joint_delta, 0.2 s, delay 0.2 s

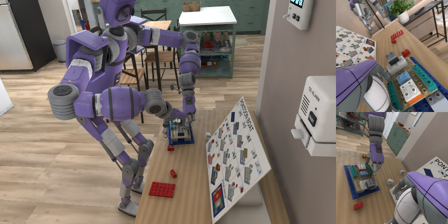R joints 95 72 -78 108 104 -52 -32, 456 -231 167, -7 4 -100, 49 87 0, 51, tips 15 2 124, 15 91 125, 6 44 74, -10 40 66. L joints 104 36 -111 109 52 -32 26, 429 -1 50, 0 -1 -100, -42 91 0, 51, tips 15 -2 124, 15 -92 125, 7 -44 74, -10 -41 65. Torso joints 416. Base. Camera 789 -979 761, -37 77 -52, 92 39 -7

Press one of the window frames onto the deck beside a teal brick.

R500500500500500500500501i500500500m500500500r500500500 L522507508520521483501496t500497500i500504500m500500500r500500501 B500500500
